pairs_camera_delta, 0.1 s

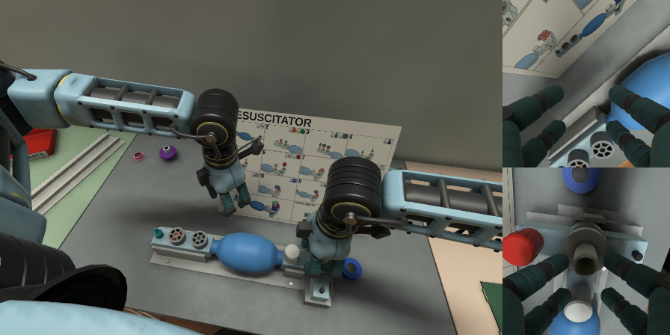R 128 171 478, 0 64 77, -3 77 -64, 29, tips 18 -22 130, 19 23 131, -19 22 131, -19 -22 131. L -53 67 532, 0 63 77, 58 63 -52, 38, tips 18 27 131, 19 -27 131, -19 -27 131, -19 27 131. Base. Camera 585, 0 -64 -77

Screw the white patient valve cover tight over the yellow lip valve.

R: position x=+4 y=+9 z=-7 rotation rx=+0.2 ry=-23.6 rz=-28.5 thumb thumb_x=+0 thumb_y=+0 thumb_z=+0 index index_x=+0 index_y=+0 index_z=+0 middle middle_x=+0 middle_y=+0 middle_z=+0 ring ring_x=+0 ring_y=+0 ring_z=+0 | L: position x=+0 y=+0 z=+0 rotation rx=+0.0 ry=-0.1 rz=+0.0 grip=+1 thumb thumb_x=+0 thumb_y=+0 thumb_z=+0 index index_x=+0 index_y=+0 index_z=+0 middle middle_x=+0 middle_y=+0 middle_z=+0 ring ring_x=+0 ring_y=+0 ring_z=+0
